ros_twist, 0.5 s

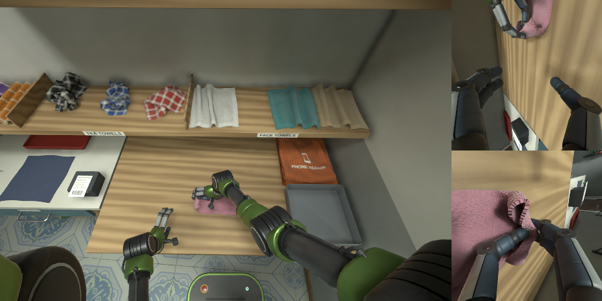R 512 143 49, 6 78 -62, 5 62 78, 0, tips 0 -5 141, 12 10 146, -12 9 146. L 370 241 137, 80 -12 -58, -58 9 -81, 78, tips 0 49 145, 12 -47 146, -12 -47 146. Base. Head 0 54. Camera 105 1 1013, 58 0 -81, 0 -100 0

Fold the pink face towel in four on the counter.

right_twist: {linear: {x: 0.002, y: 0.024, z: -0.013}, angular: {x: -0.15, y: 0.00, z: 0.00}}
right_gripper: {position: 0.046}
right_thumb: {thumb_x: 0.000, thumb_y: -0.100, thumb_z: 0.037}
right_index: {index_x: 0.000, index_y: 0.088, index_z: 0.027}
right_middle: {middle_x: 0.000, middle_y: 0.090, middle_z: 0.027}
left_twist: {linear: {x: 0.000, y: 0.000, z: 0.000}, angular: {x: 0.00, y: 0.00, z: 0.00}}
left_gripper: {position: 0.079}
left_thumb: {thumb_x: 0.000, thumb_y: 0.000, thumb_z: 0.000}
left_index: {index_x: 0.000, index_y: 0.000, index_z: 0.000}
left_middle: {middle_x: 0.000, middle_y: 0.000, middle_z: 0.000}
cmd_vel: {linear: {x: 0.000, y: 0.000}, angular: {z: 0.000}}
head: {pan: 0.00, tilt: 0.00}
